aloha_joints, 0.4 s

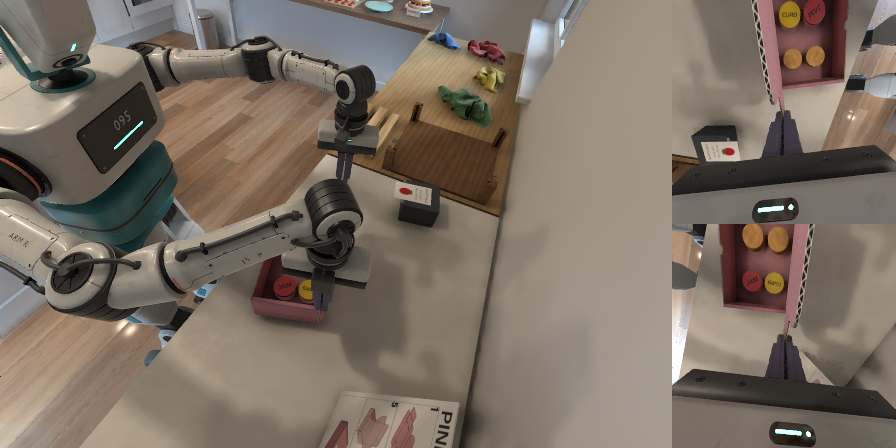R joints 94 22 -73 49 81 -107 -63, 608 -224 198, -1 0 -100, 100 0 -1, 2. L joints 99 9 -85 47 93 -101 -47, 595 101 198, -1 0 -100, -100 -7 1, 2. Torso joints 362. Base. Camera 636 -482 740, -5 64 -77, 98 16 8
[1.735, 0.155, -1.482, 0.819, 1.620, -1.770, -0.822, 0.01, 1.647, 0.375, -1.277, 0.853, 1.417, -1.867, -1.104, 0.01, 0.362, 0.000, 0.000, 0.000]

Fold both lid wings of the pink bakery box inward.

[1.730, 0.216, -1.467, 0.983, 1.629, -1.771, -0.307, 0.00, 1.635, 0.453, -1.280, 1.034, 1.459, -1.874, -0.585, 0.00, 0.361, 0.000, 0.000, 0.000]
